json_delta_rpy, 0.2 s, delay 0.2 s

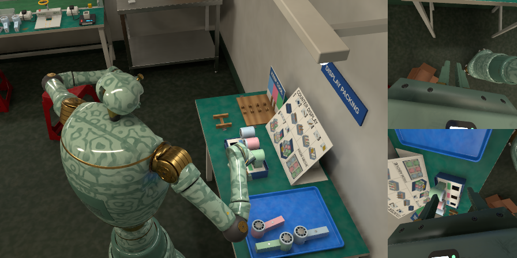R 385 -356 216, 45 0 -89, -81 42 -41, 69. L 454 316 213, 22 -37 -90, -87 -50 0, 14. Base. Camera -567 -765 1489, 57 41 -71, 56 -83 -2

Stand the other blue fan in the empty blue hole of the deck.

{"right": {"position": {"x": -2.8, "y": -16.2, "z": -7.4}, "rotation": {"roll": 2.1, "pitch": -0.1, "yaw": -7.6}, "grip": 0.64}}
